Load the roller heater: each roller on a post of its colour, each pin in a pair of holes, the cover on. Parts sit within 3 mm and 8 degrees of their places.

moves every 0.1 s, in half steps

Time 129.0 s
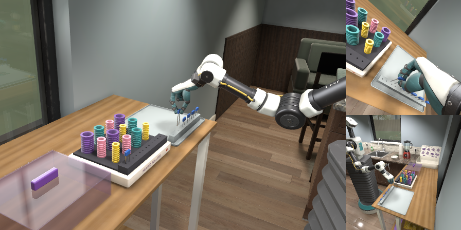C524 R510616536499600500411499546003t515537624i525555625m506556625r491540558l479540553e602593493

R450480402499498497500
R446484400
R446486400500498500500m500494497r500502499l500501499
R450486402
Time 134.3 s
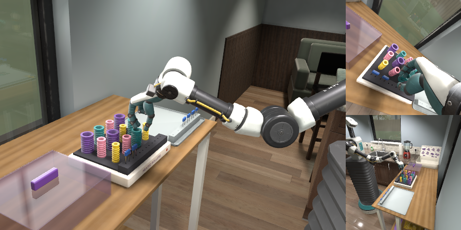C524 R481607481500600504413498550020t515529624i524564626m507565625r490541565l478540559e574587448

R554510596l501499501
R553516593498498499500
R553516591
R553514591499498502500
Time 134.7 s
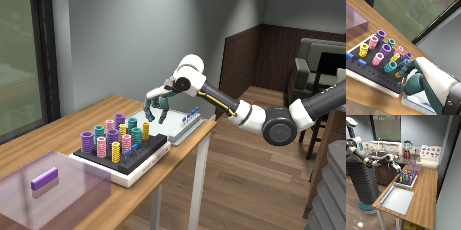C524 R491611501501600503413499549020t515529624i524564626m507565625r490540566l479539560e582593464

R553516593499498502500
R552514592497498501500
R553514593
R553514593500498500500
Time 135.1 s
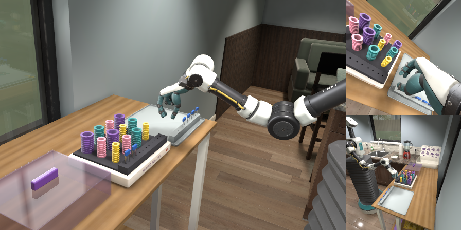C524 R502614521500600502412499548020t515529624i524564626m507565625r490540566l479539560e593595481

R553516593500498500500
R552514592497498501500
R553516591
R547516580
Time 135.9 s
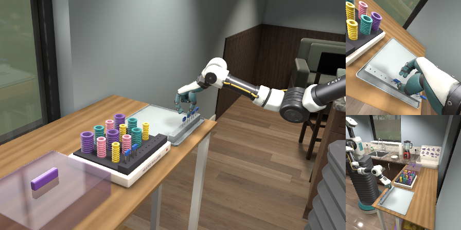C524 R518624551500600500411500546020t515529624i524564626m507565625r490540566l479539560e609590501

hold
hold
hold
R502512497
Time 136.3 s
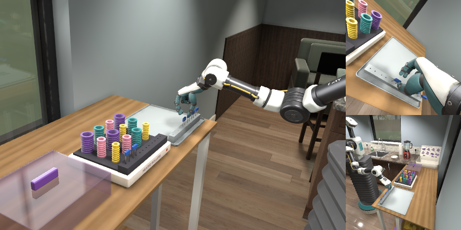C524 R518624551500600500411500546020t515529624i524564626m507565625r490540566l479539560e609590501

R502526497t500505500i500494500m500495500
R504530498
R503522499t500505500i500494500m500495500
R502512497t500504500i500494500m500495500
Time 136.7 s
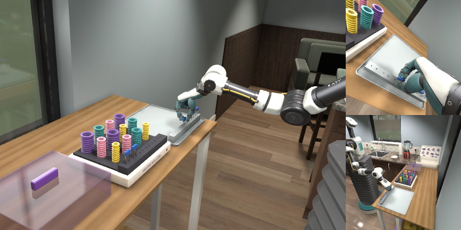C524 R518630551500600500411500546010t515534624i524559626m507560625r490540566l479539560e609592500

Rt500504500i500494500m500495500
Rt500504500i500494500m500495500
Rt500499500i500499499m500495500
Rt500505498i499496498m499498499
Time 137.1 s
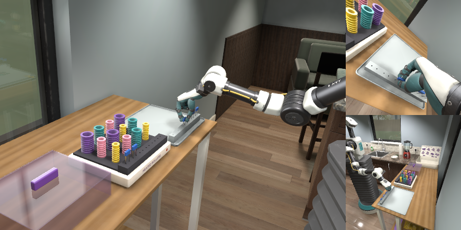C524 R518631551500600500411500546005t515535625i524555626m507555626r490540566l479539560e609592500

Rt501511496i498493497m499497497r500500498l500501498
Rt501516495i498491497m499495496r500500497l501500497
Rm500494497r500500497l501500497
Rr500500497l501500497
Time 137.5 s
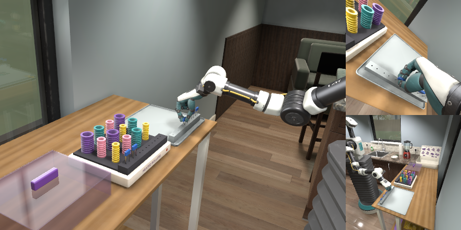C524 R518631551500600500411500546003t515537624i524555626m506556625r490540563l479539557e609592499

Rr500500497
R503488499r500500497l500500498
R503472499i498491496r500500497l500500498
R498446492
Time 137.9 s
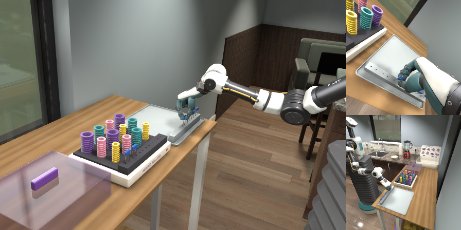C524 R518628551500600500411500546003t515537624i524555626m507556625r491540560l479539554e609591500

R492420479i498491497r500501497l500501498
R479420454
R463448426
R451474404500498500500t502514495r499501499l500501499
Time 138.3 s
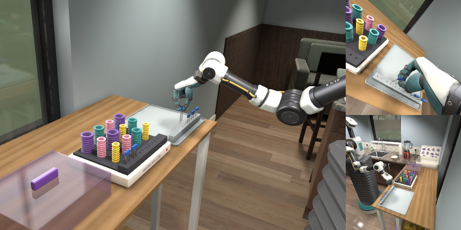C524 R513615540500600500411500546003t515537624i524554626m507556625r491541557l479540552e605591498

R446484397
R448486401
R448486401498498499500r500501499l500501499
R450486402
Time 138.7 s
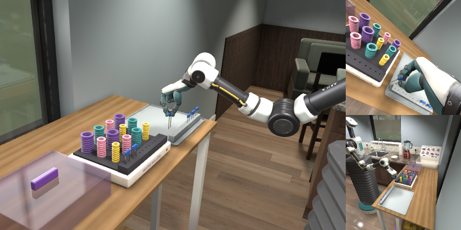C524 R501613519500600500410500545003t515537624i524554626m507556625r490542556l478542551e593594482

R449486399500498500500
R448486401
R446484400
R448484401500498500500
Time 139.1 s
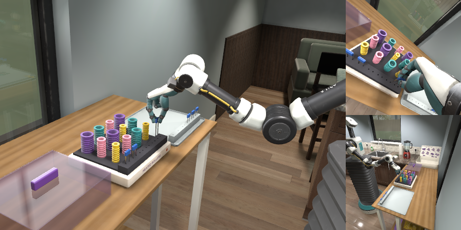C524 R490611498500600500410500544003t515537624i524554626m507556625r490542556l478542551e582592465

R452486403
R457490413
R464498429
R476508450
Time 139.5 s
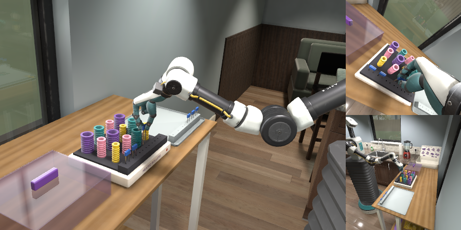C524 R481610482500600500410500543003t515537624i524554626m507556625r490542556l478542551e576588452

R491518476
R498516492t503514495r500501500
hold
R502498497
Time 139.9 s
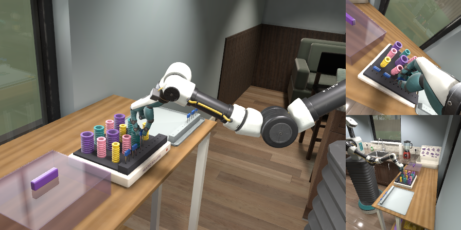C524 R480613480500600500410500543003t515537624i524554626m507556625r490543556l478542551e575588450

hold
hold
R502498497
R503500499500504500500
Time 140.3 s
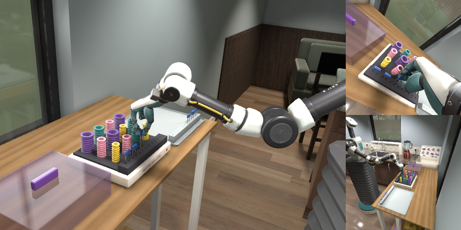C524 R480613480500600500410500544003t515537624i524554626m507556625r490543556l478542551e575588450

R503502499499506502500
R502502497501508503500
R502500497501508503500
R502500497500506500500
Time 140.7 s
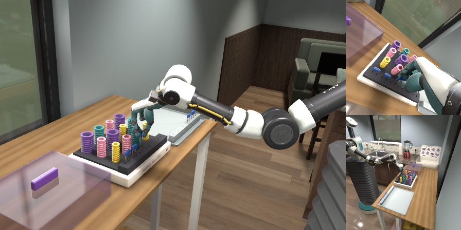C524 R480614480499600500412499548003t515537624i524554626m507556625r490543556l478542551e576588449

R504502498500506500500
R502504497499506502500
R502508497
R501506498
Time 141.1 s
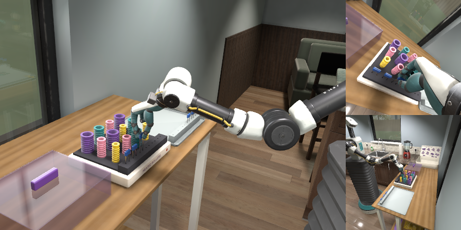C524 R480616480498600499414499551003t515537624i524554626m507556625r490543556l478542551e576589449

R503504499
hold
hold
hold
R502506497
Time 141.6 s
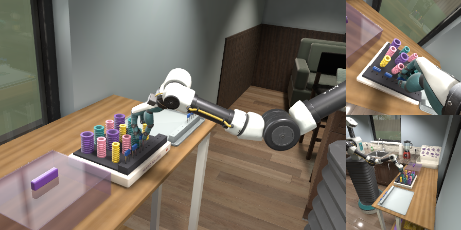C524 R480617480498600499414499551003t515537624i524554626m507556625r490543556l478542551e577589449

R502516497
R502522497
R501516498t503511496i498493497m499495497
R501508498t501504499i499498499m500498499
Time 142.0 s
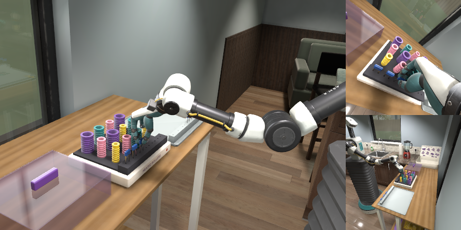C524 R480621480498600499414499551003t515537624i524554626m507556625r490543556l478542551e577590449

R501502498t500499500i500501500m500501500
R504500498t500497500i500503500m500504500
Rt500495500i500505500m500505500
Rt500494500i500509500m500506500r500499502l500498504
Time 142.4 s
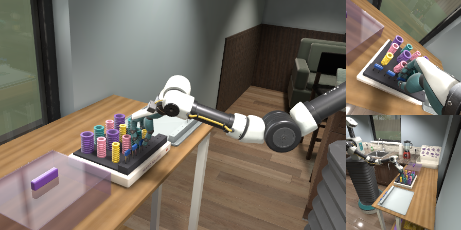C524 R480622480498600499414499551010t515533624i524557626m507559625r490543556l478542551e578590449

Rt500498500i500506500m500504500r500498506l500499503
Rr500498506l501498506
Rr500499502l500500503
Ri499499499r500500502l500500503
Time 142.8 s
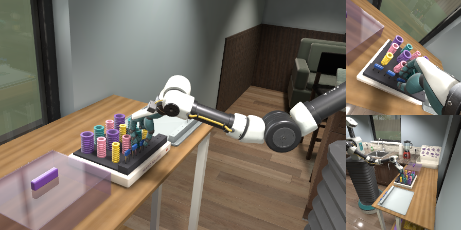C524 R480622480498600499414499551017t515531624i524563626m507563625r490540562l478540556e578590449

R501486498r500499503l500500502
R501472498m500499500
R505446503r500500502
R511422513r500501502l500500501
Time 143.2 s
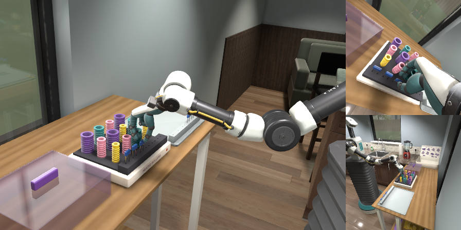C524 R480617480498600499414499551016t515531624i523562625m507562625r490540565l478540558e577589449

R522424537t500498500i500502500m500502500
R538456568501498498500
R552490588l501499501
R555508594
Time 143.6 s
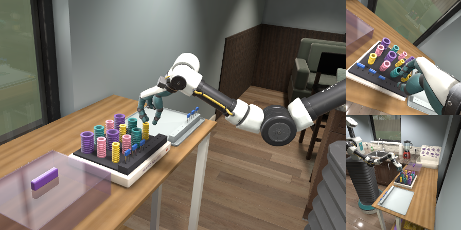C524 R487608493499600499414499550019t515529624i523564625m507564625r490541566l478540559e579590459

R553512593500498500500
R553514593
R553514593500498500500
R553516593501498498500
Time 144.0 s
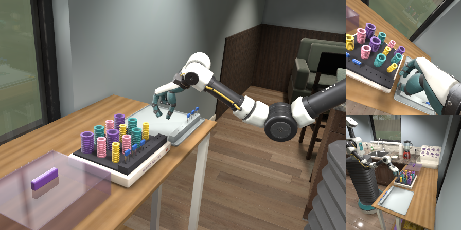C524 R498611513499600499413500549020t515529624i523564625m507564625r490541566l479539560e588594475

R553514593501498498500
R553514593500498500500
R553514593502498501500
R554514592502498501500
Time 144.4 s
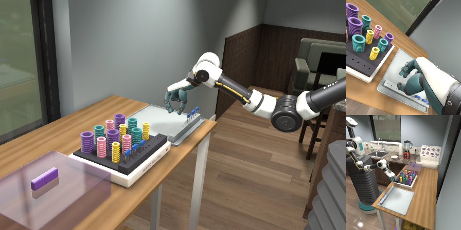C524 R509615534500600500412500548020t515529624i523564625m507564625r490541566l479539560e599593491

R554514592500498500500
R553514593500498500500
R549516586501498498500
R542518573
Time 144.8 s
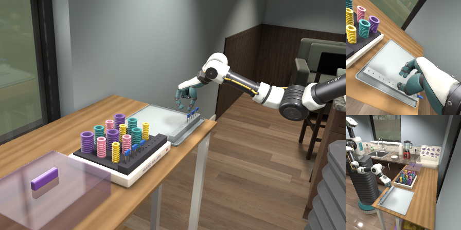C524 R519619553500600500411500546020t515529624i523564625m507564625r490541566l479539560e609588503

R532520552
R519522526
R508516507
hold
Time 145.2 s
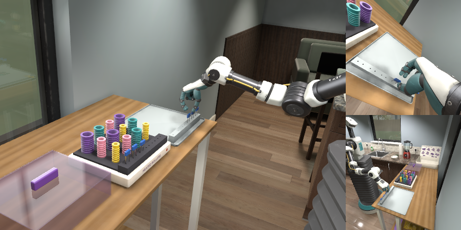C524 R524624561500600500411500546020t515529624i523564625m507564625r490541566l479539560e612586506

hold
hold
R502512497
R502526497t500505500i500497500m500495500
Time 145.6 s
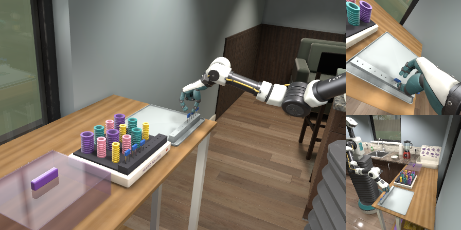C524 R523625561500600500411500546020t515529624i523564625m507564625r490541566l479539560e611587506

R502530497
R502524497t500505500i500497500m500495500
R502512497t500505500i500497500m500495500
Rt500504500i500497500m500495500
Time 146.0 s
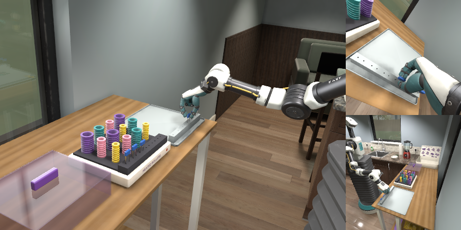C524 R523631561500600500411500546009t515535624i523560625m507558625r490541566l479539560e611588504

Rt500504500i500496500m500495500
Rt500500499m499500500
Ri500496500
Ri500496500
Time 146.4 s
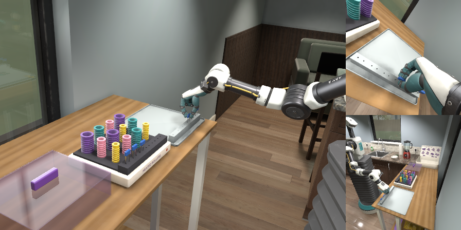C524 R523631561500600500411500546006t515535624i524557625m506557626r490541566l479539560e611588504

Rt500503500i500501500m500497499
Rt501509498i499499499m500495498r500500498l500500498
R504494498t501514496i499496498m500493497r500500497l500500497
R504480498t501514495i499494498m500493497l501500497
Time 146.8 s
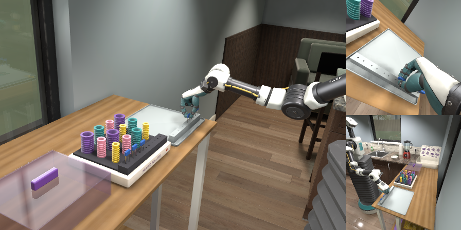C524 R523631561500600500411500546004t515537624i523557625m506556625r490540565l479539558e611588504

R500462496i499493498m500492497r500500497l501500497
R493436484r500500497
R484424465500498500500l500500498
R468440436r500500497l500500498
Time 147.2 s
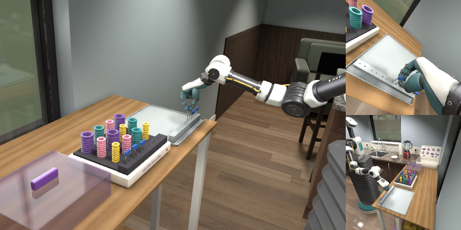C524 R522620558500600500411500546003t515538624i523556625m507556626r491540561l479539555e611587506

R455468412
R448484401500498500500m499493496r499500497l500501498
R448484401
R448484401
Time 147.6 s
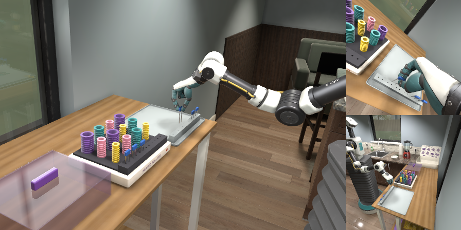C524 R512615539500600500411500545003t515538624i523556625m507555625r490540558l479540553e602592495

R450486402r500501498l500501499
R450486402500498500500
R448484401
R448484401r500502499l500501499
